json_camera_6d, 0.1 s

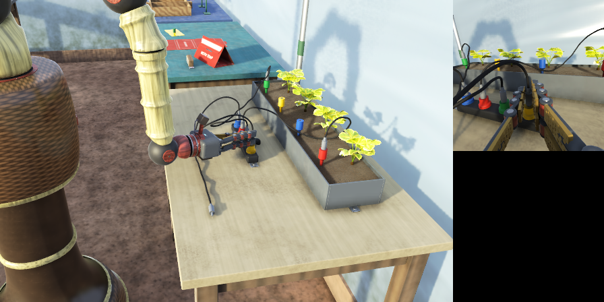R 66 -45 1251, 86 -16 49, 51 44 -74, 12. Base. Camera 670, 2 -87 -50
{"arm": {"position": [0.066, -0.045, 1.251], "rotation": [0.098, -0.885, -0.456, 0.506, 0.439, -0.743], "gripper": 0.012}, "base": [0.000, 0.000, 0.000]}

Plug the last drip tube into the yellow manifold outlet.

{"arm": {"position": [0.060, -0.031, 1.262], "rotation": [0.146, -0.888, -0.435, 0.504, 0.445, -0.740], "gripper": 0.000}, "base": [0.000, 0.000, 0.000]}
